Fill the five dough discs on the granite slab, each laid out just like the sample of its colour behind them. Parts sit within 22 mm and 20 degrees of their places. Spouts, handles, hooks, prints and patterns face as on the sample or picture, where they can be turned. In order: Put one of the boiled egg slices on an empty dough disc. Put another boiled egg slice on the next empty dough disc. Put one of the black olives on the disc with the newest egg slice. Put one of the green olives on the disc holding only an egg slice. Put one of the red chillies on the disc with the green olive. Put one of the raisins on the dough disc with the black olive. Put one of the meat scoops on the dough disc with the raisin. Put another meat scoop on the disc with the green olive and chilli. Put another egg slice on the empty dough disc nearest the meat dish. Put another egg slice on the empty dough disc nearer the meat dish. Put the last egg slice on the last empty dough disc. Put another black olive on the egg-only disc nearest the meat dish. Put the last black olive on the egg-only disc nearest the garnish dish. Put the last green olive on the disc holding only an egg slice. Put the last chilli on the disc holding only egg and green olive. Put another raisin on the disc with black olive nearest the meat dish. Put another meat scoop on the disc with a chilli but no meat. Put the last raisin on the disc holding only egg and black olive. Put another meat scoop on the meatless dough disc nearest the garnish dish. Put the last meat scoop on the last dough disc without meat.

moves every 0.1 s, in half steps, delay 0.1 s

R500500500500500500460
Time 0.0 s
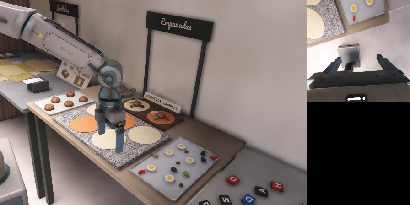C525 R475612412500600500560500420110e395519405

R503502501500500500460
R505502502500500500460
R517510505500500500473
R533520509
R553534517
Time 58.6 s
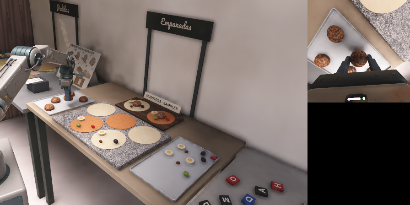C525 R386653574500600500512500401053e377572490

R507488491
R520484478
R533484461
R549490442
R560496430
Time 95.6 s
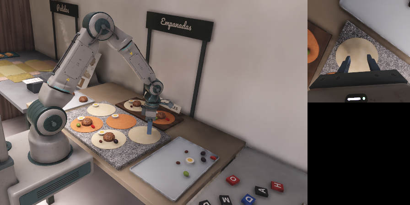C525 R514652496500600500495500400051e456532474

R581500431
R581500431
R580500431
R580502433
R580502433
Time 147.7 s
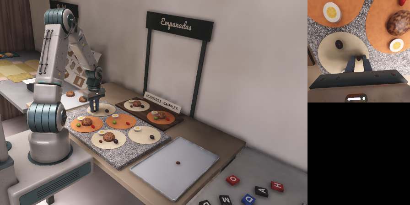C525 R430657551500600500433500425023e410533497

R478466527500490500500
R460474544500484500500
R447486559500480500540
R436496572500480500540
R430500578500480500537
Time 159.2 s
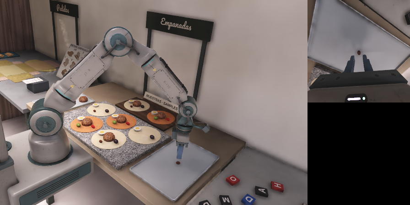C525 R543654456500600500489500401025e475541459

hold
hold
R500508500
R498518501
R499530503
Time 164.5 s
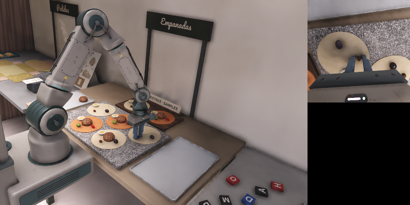C525 R496660493500600500433500426022e447530479

R500500500
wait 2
R498488501
R495474504500498500500
R481460513500494500500
R466452525500492500500
R443460537500488500500
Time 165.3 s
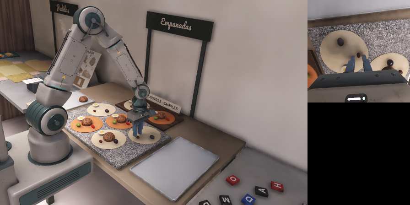C525 R493653495500600500435500424022e440526475

R425476550500486500540
R411490561500486500540
R408496565500486500525
R406498563500486500500
R406500563500486500500
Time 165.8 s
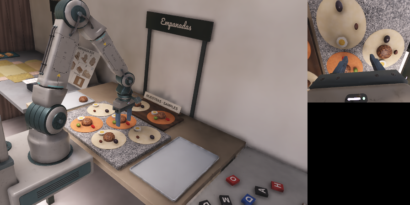C525 R472649510500600500445500416068e427522474

R406500563500484500500
R407500565501484502500
R407500565501486502500
R406500563500486500500
R406500563500484500500
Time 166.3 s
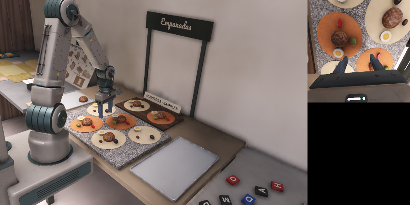C525 R446649527500600500457500410068e418523478

R406502563501484502500
R408502565501486502500
R407500565501486502500
R406500563500486500500
R406500563502486499500
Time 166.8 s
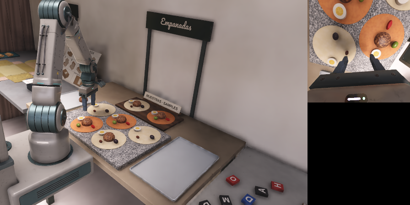C525 R420649544500600499471499404068e409527487

R407500565503484501500
R407500565501484502500
R408500563500486500500
R406500563500486500500
R406500563500486500500
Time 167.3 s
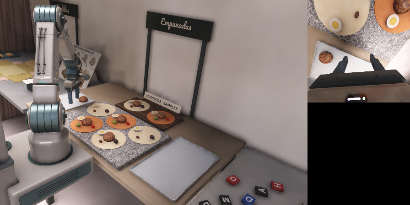C525 R395649562500600500484500401068e398534497

R408502565501484502500
R408506563503484501500
R413512561502486499500
R425514550500488500500
R444514539501488502500
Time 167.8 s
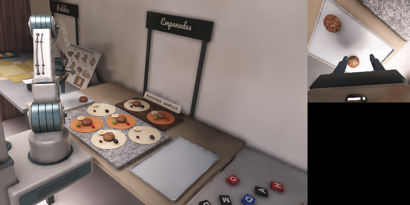C525 R370650578501600500498500400068e388546508

R468510524501492502500
R485506512500496500500
hold
R498498501
hold
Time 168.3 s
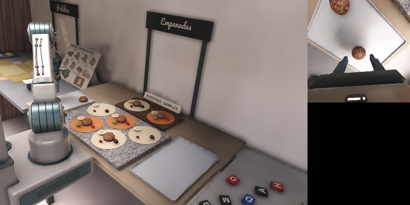C525 R364652583500600499503499400068e386550510

hold
R502510499
R501522497
R501534497
R500538500501500502497
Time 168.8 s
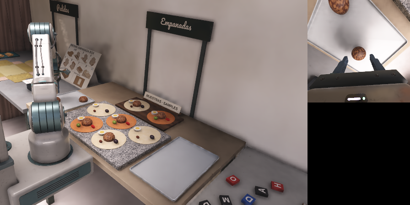C525 R364655583500600500503499400068e385552512

R500538500501500502496
R502532499
R501520497502500499497
R501510497
R500504500
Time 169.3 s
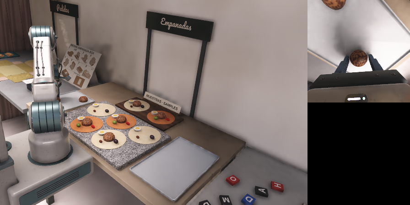C525 R364663583500600500503500400061e385554514

hold
hold
R500498500500500500497
R500498500500500500496
hold
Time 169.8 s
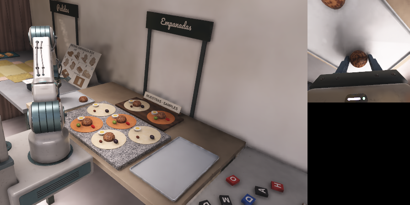C525 R364663583500600501503501400057e384555514

R500500500500500500497
hold
hold
R499500498500500500497
hold
R500498500
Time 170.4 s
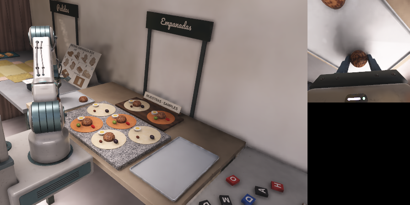C525 R364663583500600500503500400053e384555514

R500492500
R502484499
R502468499
R500458500
R500460500
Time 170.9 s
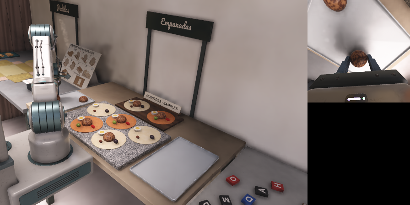C525 R364657583500600501503501400053e385552512

R500470500
R500484500
hold
hold
R506490498
R513480493
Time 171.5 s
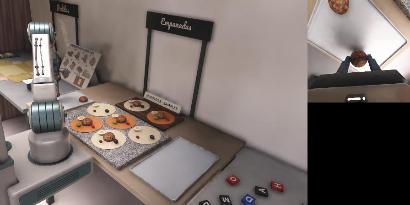C525 R364653583500600500503500400053e386550510

R530472483
R549472472
R571482460
R586492450
R595498445
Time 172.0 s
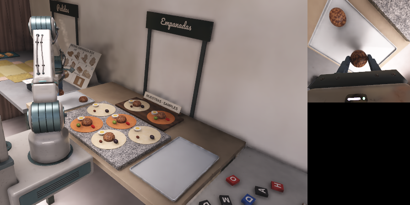C525 R376648575500600501503501400053e394540503

R599498443
R598498442
R598498442
R597500444497500499500
R597500444
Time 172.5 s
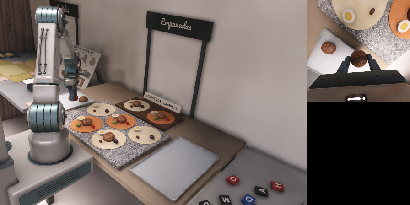C525 R403648560500600501503501400053e406531493

R597500444
R598498442
R599498443
R599498443
R599500443
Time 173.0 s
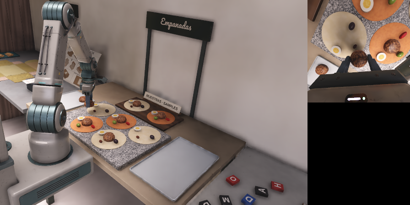C525 R430648545500600500503500400053e417526485

R596500442
R596500442
R599498443500500500500
R599498443
R599500443
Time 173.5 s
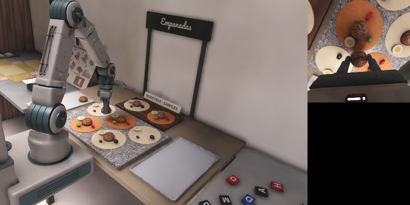C525 R456648530500600500503500400053e427524479

R597500444
R597500444
R597500444
R599500443
R597502444500500500500
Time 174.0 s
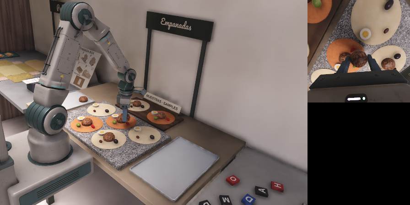C525 R483648514500600500503500400053e438526476

R591506446
R576518456
R556532467
R534540482
R516540490
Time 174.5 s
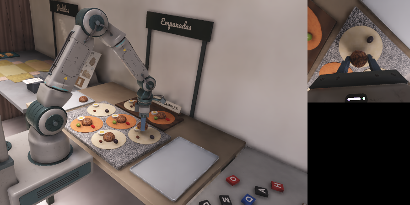C525 R503653503500600500503500400053e451531477

R505530496
R502520499
R500510500
R500506500500500500511
hold
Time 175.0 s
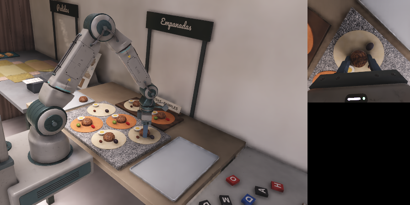C525 R504659502500600500503500400056e454533478

hold
hold
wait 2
R500488500
R498474501
R497460503
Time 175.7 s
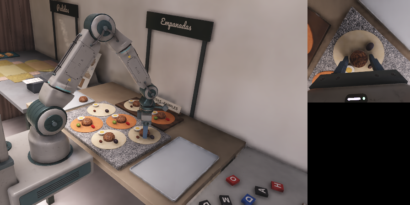C525 R504658502500600500503500400064e452532478

R491454510
R476464521
R458476536
R439488556
R427496569500500500504
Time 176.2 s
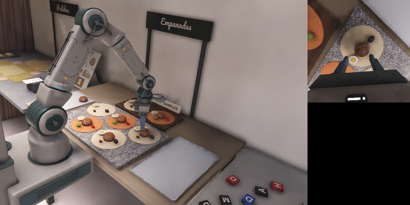C525 R497649508500600500503500400064e444528477

R420500573
R419502576
R417500576
R417500576
R418500574
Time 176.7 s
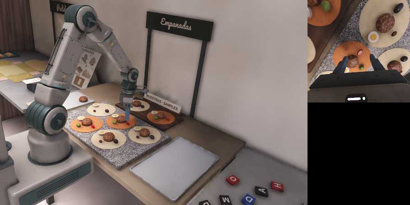C525 R475649528500600500503500400068e433528483

R418500574
R417500576
R417500576
R419500576
R419500576
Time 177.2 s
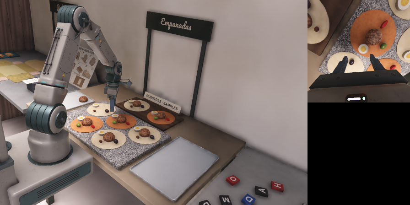C525 R453648549500600500503500400068e424531492

R417502576
R417502576
R418500574
R418500574
R419500576
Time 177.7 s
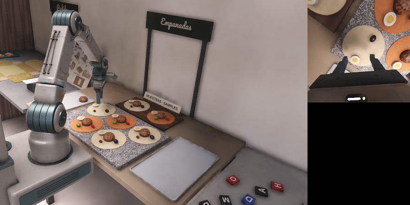C525 R430649569500600500503500400068e414537503

R419502576
R418506574
R423510570
R436514559
R450514545
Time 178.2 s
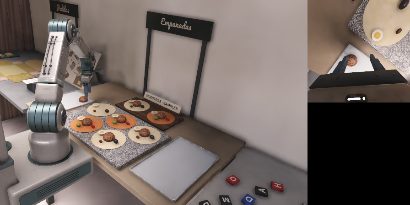C525 R409650589500600500503500400068e405549514

R470510528
R486504514
hold
R498500501
hold
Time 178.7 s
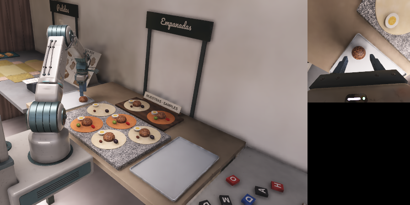C525 R403652594500600500503500400068e403552517

hold
R501510497
R501520497
R500532500
R500538500500500500497
R501538497
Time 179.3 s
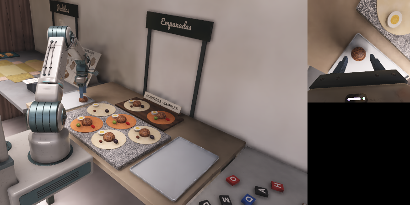C525 R403657594500600500503500400067e403555519

R501532497500500500497
R500520500
R500512500
hold
hold
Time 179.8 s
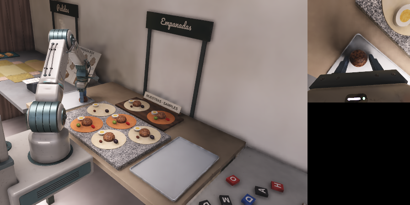C525 R403663594500600500503500400062e403557520

R500500500500500500497
R500500500500500500496
hold
R500498500500500500497
hold
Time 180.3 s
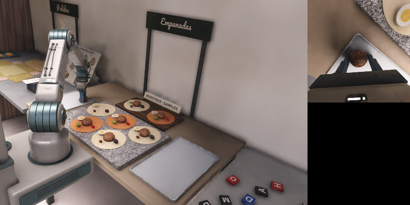C525 R403663594500600500503500400055e403557520

R500500500500500500497
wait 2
R502498499
R502492499
R500482500
R500468500
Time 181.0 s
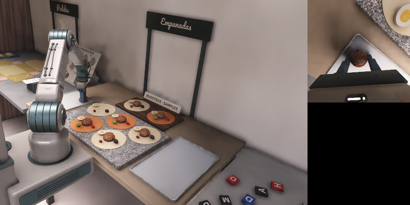C525 R403662594500600500503500400054e403557520

R500458500
R500460500
R500470500
R500486500
hold
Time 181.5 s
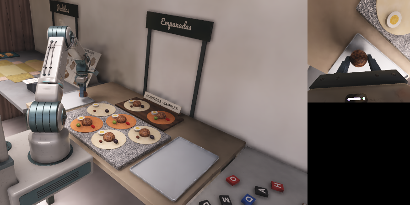C525 R403654594500600500503500400054e403553517

hold
R503492497
R509486490
R524482477
R540486462
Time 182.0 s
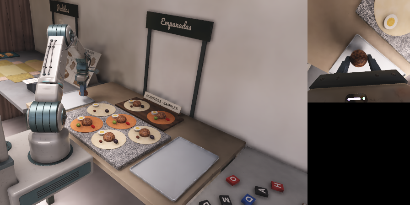C525 R405651591500600500503500400054e404550515

R557490446
R569496433
R577498426
R579498425
R578498427
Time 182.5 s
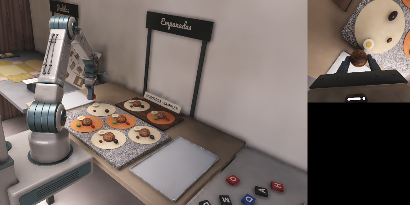C525 R424650574500600500503500400054e413539505

R573500431
R560510442
R546522456
R527530475
R512532487
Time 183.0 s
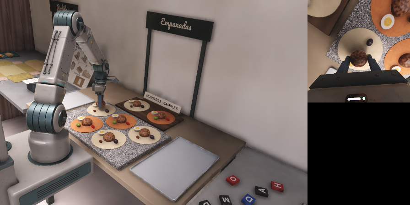C525 R438654561500600500503500400054e420536500

R502528495
R500520500
R500512500
R500504500502500499511
R500500500
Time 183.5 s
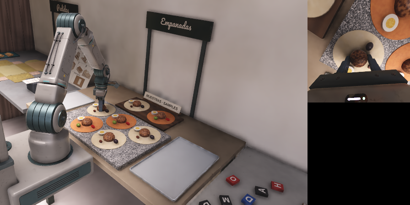C525 R439659560500600500503500400065e420537502

hold
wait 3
R500492500
R500480500
R501464497
R500448494
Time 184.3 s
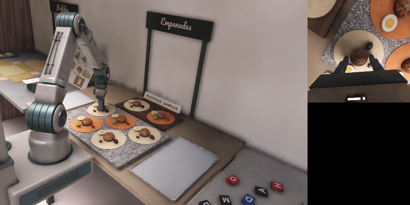C525 R439656560500600500503500400065e420535500

R496432482
R493422469
R489416451
R487414439497500499540
R484416431497500499540
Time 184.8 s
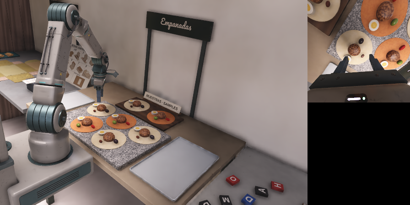C525 R437637552500600501503501400065e417524482

R485422429498500501531
R485434429
R485448433500500500500
R487466445
R492482458
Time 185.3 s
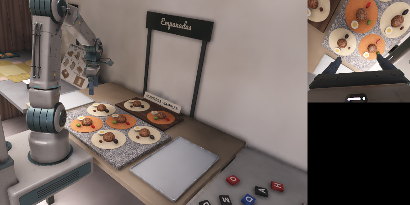C525 R433619533500600501503501400110e415517457

R496494476
R498498488
hold
R500500500
hold
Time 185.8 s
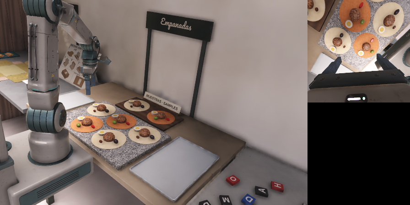C525 R432617528500600500503500400110e415516454

hold
hold
hold
hold
hold
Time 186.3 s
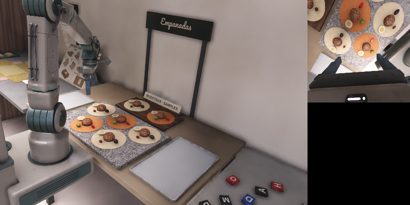C525 R432617528500600500503500400110e415516454

hold
hold
hold
hold
hold
